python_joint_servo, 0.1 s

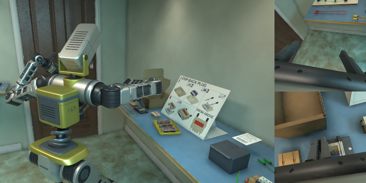R joints 90 23 -99 88 -124 89 104, 565 -137 34, 46 -33 -82, -59 -81 0, 7. L joints -20 59 75 134 -91 94 -18, 323 414 244, 80 -10 -59, -39 -83 -39, 110. Torso joints 321. Camera -662 -728 536, 85 44 -28, 47 -88 3
right.servo_j([1.568, 0.394, -1.726, 1.535, -2.161, 1.551, 1.823])
right.gripper.move(0.007)
left.servo_j([-0.352, 1.038, 1.313, 2.346, -1.583, 1.636, -0.317])
left.gripper.move(0.110)
torso.move(0.321)

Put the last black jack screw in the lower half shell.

right.servo_j([1.563, 0.394, -1.729, 1.534, -2.165, 1.546, 1.824])
right.gripper.move(0.000)
